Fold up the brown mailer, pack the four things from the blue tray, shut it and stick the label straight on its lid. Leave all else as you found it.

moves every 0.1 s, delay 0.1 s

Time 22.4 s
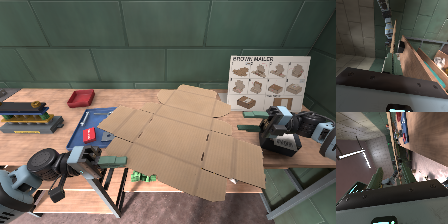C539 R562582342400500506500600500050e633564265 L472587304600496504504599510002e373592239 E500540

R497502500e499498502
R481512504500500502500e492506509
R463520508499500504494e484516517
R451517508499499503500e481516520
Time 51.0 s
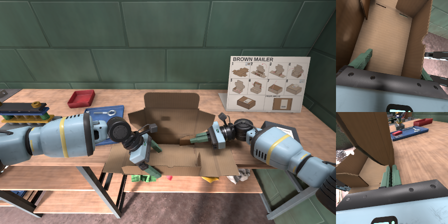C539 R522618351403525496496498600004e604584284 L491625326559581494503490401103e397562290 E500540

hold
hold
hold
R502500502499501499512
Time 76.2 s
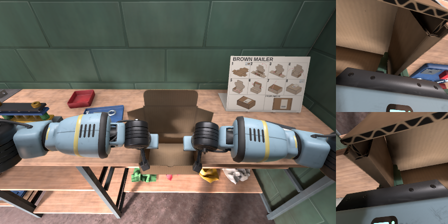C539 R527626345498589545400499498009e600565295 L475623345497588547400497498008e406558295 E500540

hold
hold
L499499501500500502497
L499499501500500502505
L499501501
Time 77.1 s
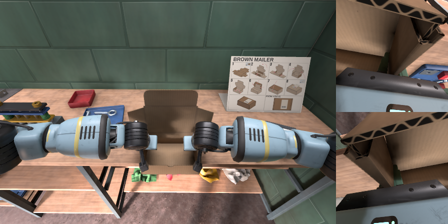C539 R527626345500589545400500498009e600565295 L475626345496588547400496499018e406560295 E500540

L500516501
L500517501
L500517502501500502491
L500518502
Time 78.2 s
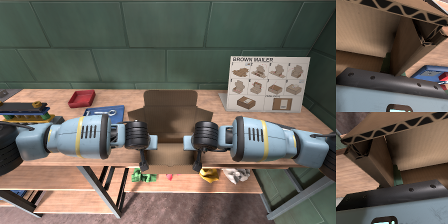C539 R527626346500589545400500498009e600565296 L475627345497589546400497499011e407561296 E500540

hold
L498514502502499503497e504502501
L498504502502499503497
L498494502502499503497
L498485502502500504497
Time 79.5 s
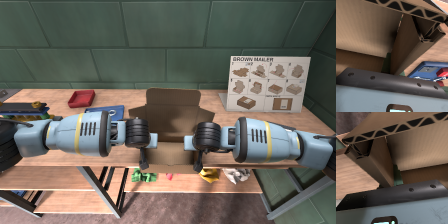C539 R527626345497589546400498498009e600565295 L475625345496589546400496499008e406560295 E500540

L499522501e505508501
L499521501501500503500
L499522500
L499522501501500502497
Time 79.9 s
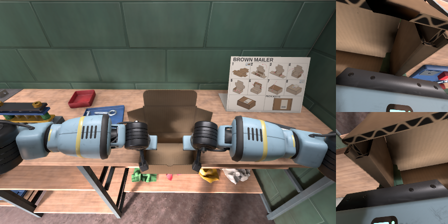C539 R527626346500589545400500498009e599565296 L474627346496589545400496499012e407560296 E500540

L499522501
L499522502
L500522502
hold
hold
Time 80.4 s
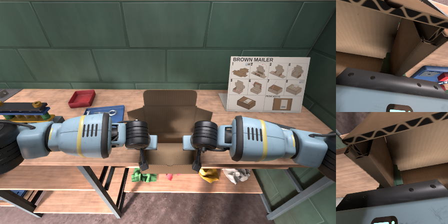C539 R527626346500589545400500498009e599565296 L474627345496590544400496499010e407560296 E500540

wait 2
R502505501500500499500 L500512502502500501497
R500503504500500500500 L500504503500500500497
R500502514 L499502514501500501497
R500502526 L499502526502500502497
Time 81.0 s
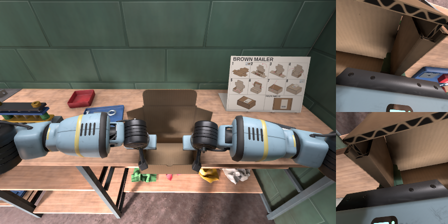C539 R526625347499589545400500499009e599565296 L474627346498591542400498498009e406560295 E500540

R500503531 L499502530
R500503531500499499500 L498502529e514497505
R500503530 L498502529e515497505
R500503528 L498503528e514499505
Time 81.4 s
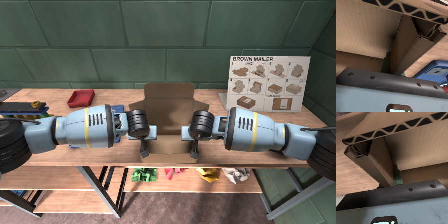C539 R526626360499589545400500498009e593564298 L474627359498591542400498498009e411560297 E500540

R500503518 L498503517
L498503506
hold
R501503502
hold
B501504496
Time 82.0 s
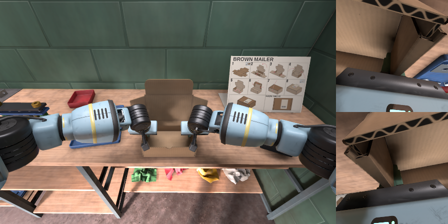C539 R525626364499589545400500498009e591564299 L473627363498591542400498498009e413559298 E500540

B503510489
B506517480
B509523473
B511528468
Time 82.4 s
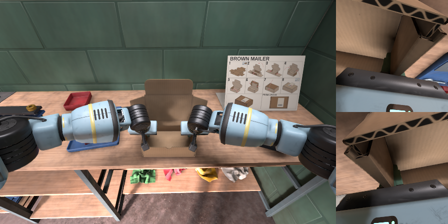C539 R525626364499589545400500498009e591564299 L473627363498591542400499498009e413559298 E500540

B512531464
B512533462
L499503502 B512533462
B512532463
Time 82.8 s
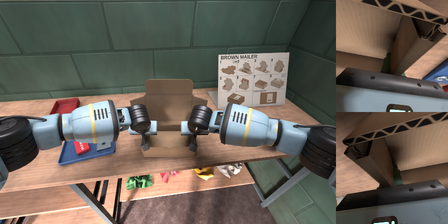C539 R525626364499589545400500498009e591564299 L473627363498591542400499498009e413559298 E500540

B511529466
B509524472
B506518479
B504512486
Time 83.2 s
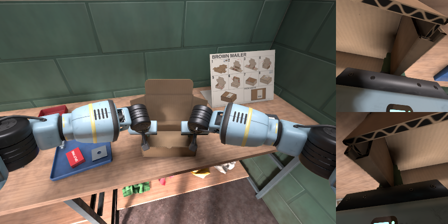C539 R525626364499589545400500498009e591564299 L474627363498591542400499498009e414559298 E500540

hold
hold
hold
R501501501500500500500 L501500500500500500500 B500501499
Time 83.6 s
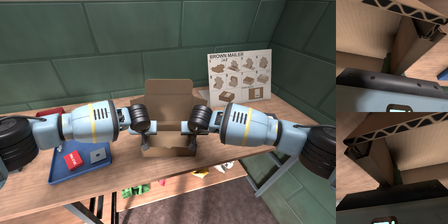C539 R525626364499589545400500498009e591564299 L473627363498591542400499498009e413559298 E500540

hold
hold
hold
R501500500 L501500500500500500500
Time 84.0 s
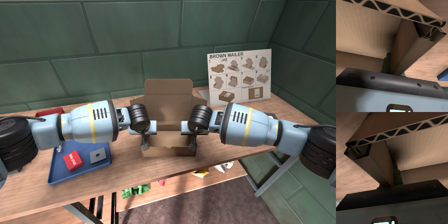C539 R525625364499589545400500498009e591564298 L473627362498591542400499498009e413559297 E500540

R500500500 L500500500
hold
hold
hold
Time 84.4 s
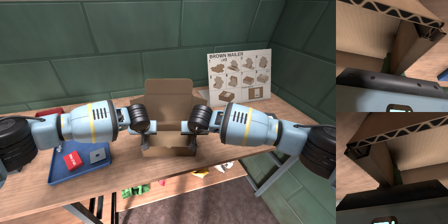C539 R525625364499589545400500498009e591564298 L473627362498591542400499498009e413559297 E500540

R500501500500500500515 L500501500500500500515
hold
hold
hold
R500500500500500500510 L500500500500500501510
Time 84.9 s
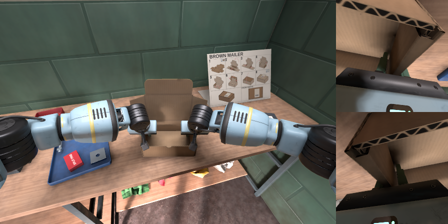C539 R525625364498589545400500498024e591564299 L473627362499591542400500498024e412559297 E500540

R500484500 L500484500
R500463500 L500463501
R500450501 L500450501
R500451500 L500451499500501501500e496473501
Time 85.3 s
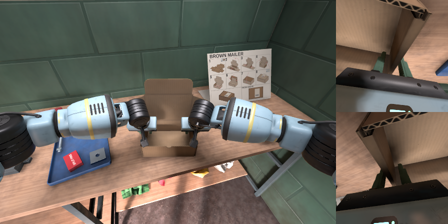C539 R525612364498589545400499498034e593557299 L473614363498591542400499498034e411553298 E500540

R505464497498505502500 L489467495498506502500
R512479492496512504505 L475486490496513503500
R516490490494516505500 L467498486495517504500
R516489490494516506500 L466498486495518504500
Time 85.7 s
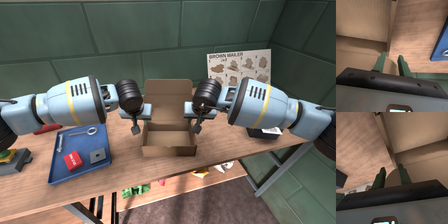C539 R529602362500591541400496509039e596552299 L466605359500592539401496511034e401547294 E500540

R517490489494516507500 L466498485495518504500
R517490489494516506504 L467498485495518504500
R517490490494516506500 L466498487494517504500e474493483
R517491491494516506500 L466499490494517504500
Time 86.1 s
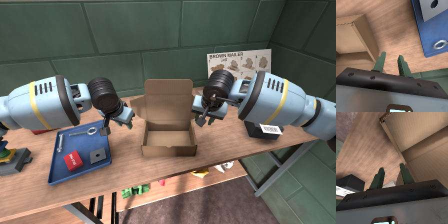C539 R536597357500594533406489533043e601551296 L452604353505595531408492538034e389546286 E500540

R519492492494517506500 L466500494495518504500
R518492492495516506504 L466500499495518504497
R519492493495516506500 L466502505494518505497
R520493494494516506503 L467503510494518505500
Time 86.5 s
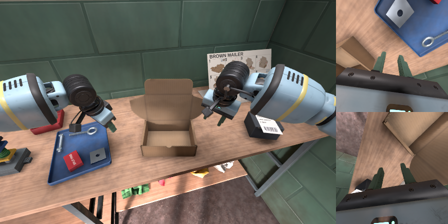C539 R544593354498597525419484556047e607550293 L437603351507597522421492561031e383545281 E500540

R520493495494516506500 L467503513495518504500
R520494495494516506500 L467503514495518504500
R521494495494516506500 L466504515495518505500e506498505
R521494496494516506504 L467504515495518505500
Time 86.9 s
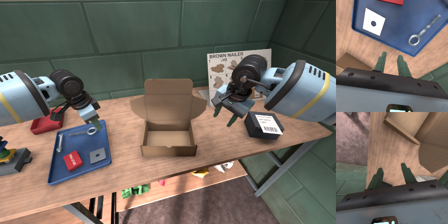C539 R553590351495598517436483575050e613550290 L423604356506599513441493580031e384545282 E500540

R521494497494516506500 L466503515495518504500
R520495496494516506500 L467503515495518504500
R514496497496511504500 L466503515495518505500
L467503515495518505500
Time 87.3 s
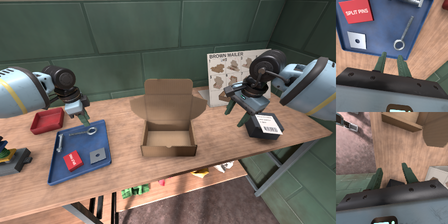C539 R562587350489599510457486589054e617550286 L408606362503600504465497593031e389546287 E500540

L478502510497512503500
L491501504
L498500500500501501500
L500500500
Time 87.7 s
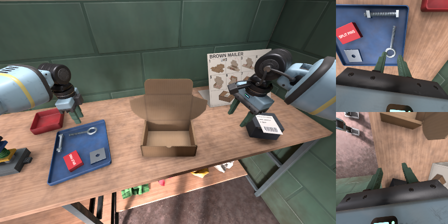C539 R562587350489599510458486590054e617550286 L401606366500600500478500598031e393546289 E500540

hold
hold
hold
R500500499 L500499499
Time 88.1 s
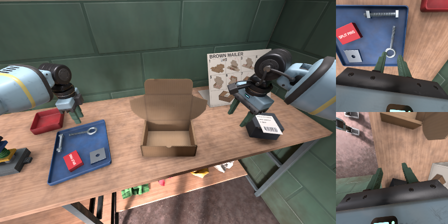C539 R562587350489599510458486590054e617550286 L401606366500600500478500598031e393546289 E500540

hold
R501500499
hold
hold
hold
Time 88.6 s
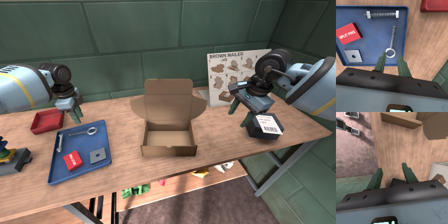C539 R562587350489599510458486590054e617550286 L401606365500600500478500598031e393546289 E500540

L496517497500496500500
L493535495500493499500
L493542496500494499500e500517499
L496537498500496500500e503514501
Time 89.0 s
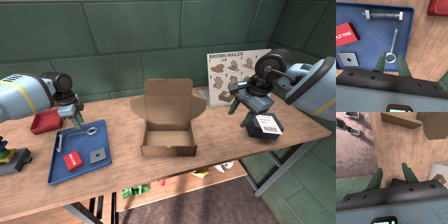C539 R562587350489599510458486590054e618550286 L398620364500600500471500596031e393552288 E500540

L499528499
L500521499
R500498500 L500508501
hold
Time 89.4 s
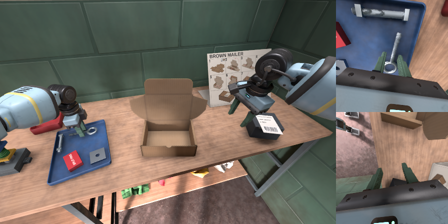C539 R562587350489599510458486590054e617549286 L398627364500600500470500595031e394555289 E500540

L500500500
L500500500500500500469
hold
L500500500
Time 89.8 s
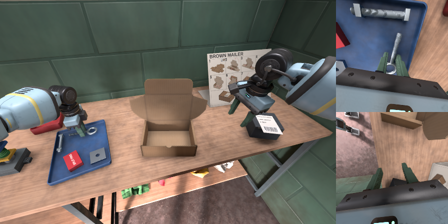C539 R562587350489599510458486590054e617549286 L398627364500600500470500595011e394555289 E500540

hold
hold
hold
L503478499
L508458496
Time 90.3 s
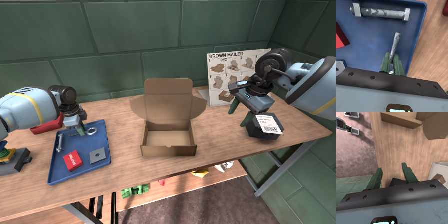C539 R562587349489599510458486590054e618549286 L399624363500600500470500595010e393554288 E500540

L523459490500502500500
L539476483500503500500e489485493
L548485480500504500500e493488495
L549486479500504499500e497491498
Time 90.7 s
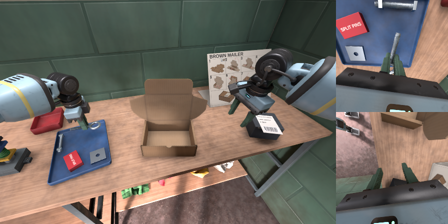C539 R562587350489599510458486590054e617550286 L413611357499600500474499596010e388547286 E500540

L549488479500504499500e501493501
L549488480500504499500
L550489481499505499500
L552489484499505499500
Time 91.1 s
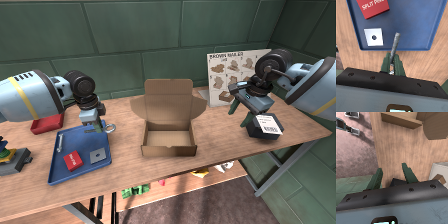C539 R562587350489599510458486590054e618550286 L437605348500600500481500598010e390544287 E500540

L553491489500504500500e522494514
L554492493500504500500e528494517
L554494496500504500500e532497517
L554496498500504500500e536499517
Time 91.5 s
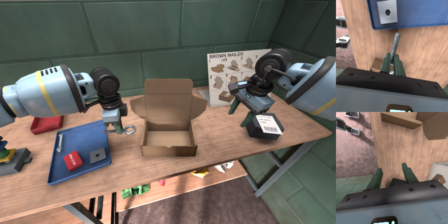C539 R562587349489599510458486590054e617549286 L457603346500600500486500599010e401542294 E500540

L554496499500505499500e539498516
L554499498500505499500e541500514
L555500497500504499500e543501512
L553504497500504500500e543503509
